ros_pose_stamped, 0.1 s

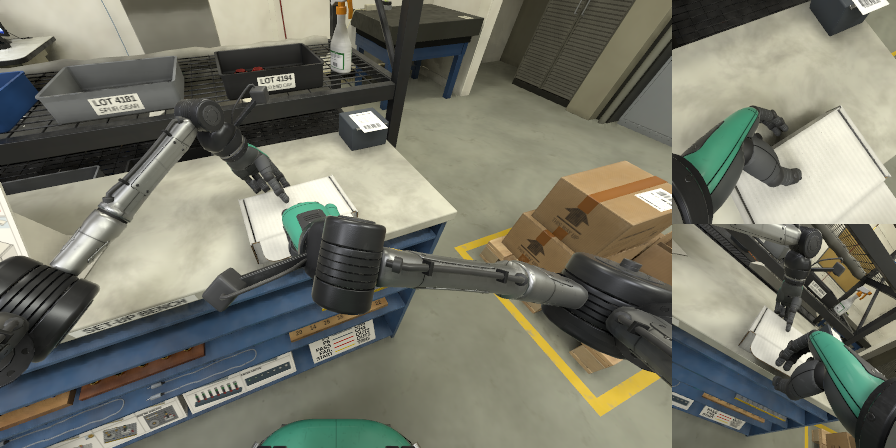R 374 54 301, 21 7 -97, 91 34 23, 15, tips 15 32 125, 23 62 125, 6 62 125, -10 40 66, -21 39 60. L 570 116 256, -35 -57 -74, -85 -14 51, 63, tips 15 -7 125, 23 -85 125, 7 -85 125, -10 -40 66, -21 -39 60. Base. Head 0 42. Camera 123 0 643, 68 0 -74, 0 -100 0
right_pose: {position: {x: 0.3736, y: 0.0540, z: 0.3013}, orientation: {x: 0.567, y: 0.816, z: 0.091, w: 0.068}}
right_gripper: {position: 0.0151}
right_thumb: {thumb_x: 0.0154, thumb_y: 0.0319, thumb_z: 0.1246}
right_index: {index_x: 0.0234, index_y: 0.0616, index_z: 0.1253}
right_middle: {middle_x: 0.0059, middle_y: 0.0625, middle_z: 0.1252}
right_ring: {ring_x: -0.0098, ring_y: 0.0400, ring_z: 0.0662}
right_little: {little_x: -0.0212, little_y: 0.0391, little_z: 0.0595}
left_pose: {position: {x: 0.5698, y: 0.1158, z: 0.2561}, orientation: {x: 0.755, y: -0.547, z: 0.027, w: 0.360}}
left_gripper: {position: 0.0633}
left_thumb: {thumb_x: 0.0151, thumb_y: -0.0065, thumb_z: 0.1246}
left_index: {index_x: 0.0235, index_y: -0.0846, index_z: 0.1252}
left_middle: {middle_x: 0.0067, middle_y: -0.0851, middle_z: 0.1252}
left_ring: {ring_x: -0.0101, ring_y: -0.0400, ring_z: 0.0663}
left_little: {little_x: -0.0208, little_y: -0.0395, little_z: 0.0596}
base: {forward: 0.0000, left: 0.0000, turn_left: 0.000}
head: {pan: 0.001, tilt: 0.733}

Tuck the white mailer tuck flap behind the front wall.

right_pose: {position: {x: 0.3943, y: 0.0575, z: 0.2922}, orientation: {x: 0.547, y: 0.826, z: 0.112, w: 0.079}}
right_gripper: {position: 0.0156}
right_thumb: {thumb_x: 0.0154, thumb_y: 0.0320, thumb_z: 0.1246}
right_index: {index_x: 0.0237, index_y: 0.0616, index_z: 0.1257}
right_middle: {middle_x: 0.0059, middle_y: 0.0629, middle_z: 0.1253}
right_ring: {ring_x: -0.0102, ring_y: 0.0403, ring_z: 0.0662}
right_little: {little_x: -0.0207, little_y: 0.0391, little_z: 0.0596}
left_pose: {position: {x: 0.5721, y: 0.1166, z: 0.2487}, orientation: {x: 0.758, y: -0.548, z: 0.030, w: 0.353}}
left_gripper: {position: 0.0482}
left_thumb: {thumb_x: 0.0121, thumb_y: -0.0294, thumb_z: 0.1226}
left_index: {index_x: 0.0235, index_y: -0.0848, index_z: 0.1252}
left_middle: {middle_x: 0.0066, middle_y: -0.0853, middle_z: 0.1252}
left_ring: {ring_x: -0.0102, ring_y: -0.0400, ring_z: 0.0659}
left_little: {little_x: -0.0204, little_y: -0.0396, little_z: 0.0597}
base: {forward: 0.0001, left: 0.0000, turn_left: 0.000}
head: {pan: 0.004, tilt: 0.733}
